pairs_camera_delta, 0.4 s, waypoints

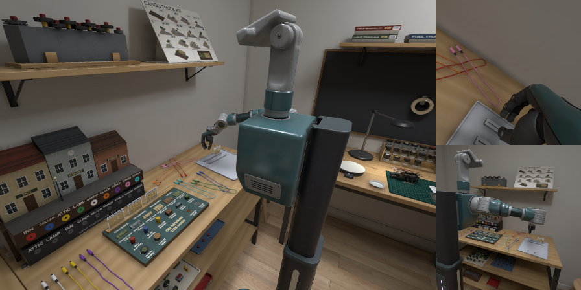R -68 15 1360, -3 91 42, -78 -28 56, 13, tips 15 33 125, 24 60 126, 7 61 125, -10 40 66, -22 39 60. Base. Camera 680, 2 -91 -40

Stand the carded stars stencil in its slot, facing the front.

position x=+63 y=-36 z=+109 rotation rx=-0.4 ry=+1.0 rz=-0.2 grip=-1 thumb thumb_x=+0 thumb_y=+0 thumb_z=+0 index index_x=+0 index_y=+0 index_z=+0 middle middle_x=+0 middle_y=+0 middle_z=+0 little little_x=+0 little_y=+0 little_z=+0 | base forward=+0 left=+0 turn_left=+0.0
